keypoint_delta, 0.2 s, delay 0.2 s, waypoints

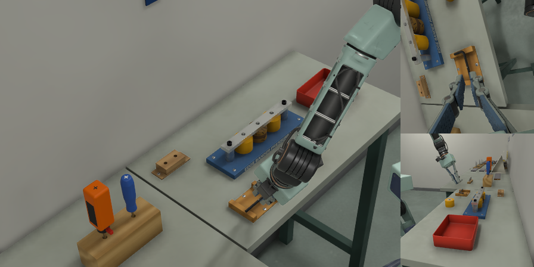R 99 1113 1080, -19 84 51, 62 51 -60, 14. Base. Camera 1199, -3 65 76, 100 4 0

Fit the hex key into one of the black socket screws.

R497524509500500499500500499 B500500500
